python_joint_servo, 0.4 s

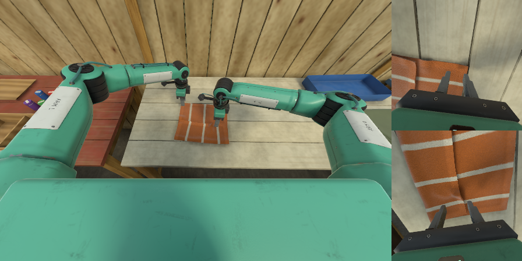R joints 72 33 -88 103 -107 85 -13, 545 -113 869, 0 0 -100, 99 -11 0, 53. L joints 83 15 -105 65 91 -72 -45, 701 76 849, 0 0 -100, 100 -10 0, 32. Torso joints 663. Base. Head 0 58. Camera 126 0 1439, 53 0 -85, 0 -100 0
right.servo_j([1.254, 0.580, -1.543, 1.801, -1.868, 1.491, -0.231])
right.gripper.move(0.053)
left.servo_j([1.454, 0.266, -1.825, 1.139, 1.583, -1.264, -0.782])
left.gripper.move(0.032)
torso.move(0.663)
base.move(0.000, 0.000, 0.000)
head.move(0.000, 1.011)

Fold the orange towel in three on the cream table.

right.servo_j([1.272, 0.583, -1.525, 1.657, -1.834, 1.476, -0.377])
right.gripper.move(0.041)
head.move(-0.001, 1.009)
